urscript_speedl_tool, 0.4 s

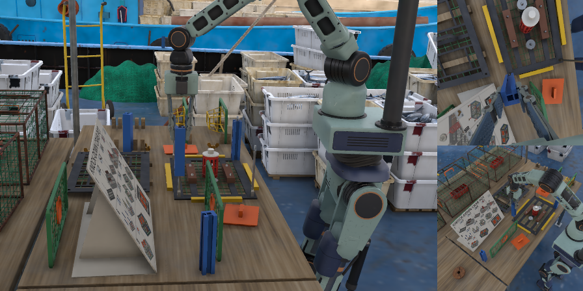R -95 468 1572, 0 100 0, 99 0 11, 29. Base. Camera 681, 1 31 95, 100 -4 0

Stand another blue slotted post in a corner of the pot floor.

speedl(in_tool([0.000, 0.002, 0.129, 0.00, 0.00, 0.00]), a=5)
rq_move(255)
set_base([0.000, 0.000, 0.000])
